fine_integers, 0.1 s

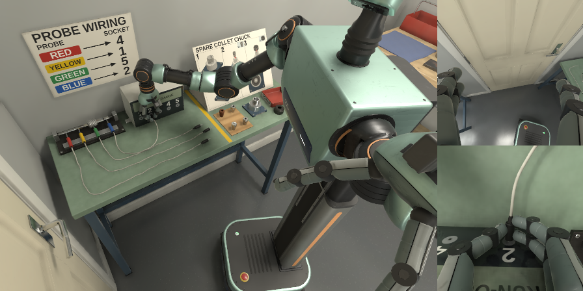R 555 -412 55, 0 0 -100, 86 52 0, 6, tips 0 -12 144, 12 11 146, -12 10 146. L 284 388 614, 71 18 -68, 23 -97 -2, 126, tips 0 75 145, 12 -74 147, -12 -74 147. Base. Camera 421 481 883, -13 -64 -76, -99 12 6
55458,-41212,5510,-15447,-27304,-5,576,0,-1227,14430,1152,1076,14589,-1151,1043,14564,28364,38795,61365,-27654,-3016,-12012,12610,0,7515,14544,1151,-7409,14653,-1152,-7409,14653,0,0,0

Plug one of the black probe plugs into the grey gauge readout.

55977,-42695,5792,-15537,-27384,81,0,0,1259,13033,1152,-932,13589,-1152,-850,13665,28438,38697,61350,-27634,-2998,-12008,12610,0,7515,14543,1152,-7410,14652,-1152,-7410,14652,-9,21,4
